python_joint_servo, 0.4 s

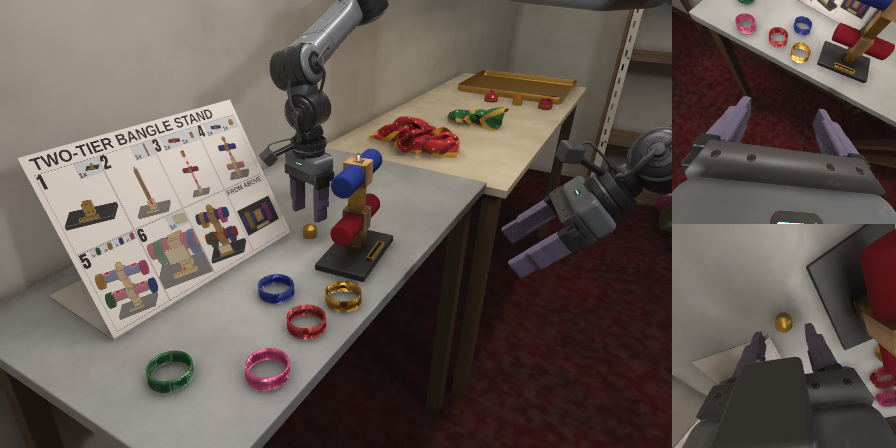R joints 63 10 -87 47 -70 -18 -72, 555 -107 63, 0 0 -100, -26 97 0, 58. L joints -21 61 -4 113 -34 -9 -133, 431 321 163, 56 -45 -69, -64 -77 -2, 88. Torso joints 576. Base. Camera 960 745 532, -42 -77 -47, -88 48 1
right.servo_j([1.103, 0.171, -1.518, 0.819, -1.217, -0.309, -1.255])
right.gripper.move(0.058)
left.servo_j([-0.368, 1.062, -0.075, 1.968, -0.585, -0.148, -2.325])
left.gripper.move(0.088)
torso.move(0.576)
base.move(0.000, 0.000, 0.000)

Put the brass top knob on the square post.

right.servo_j([1.095, 0.145, -1.532, 0.764, -1.198, -0.300, -1.280])
left.servo_j([-0.369, 1.063, -0.074, 1.968, -0.585, -0.148, -2.324])
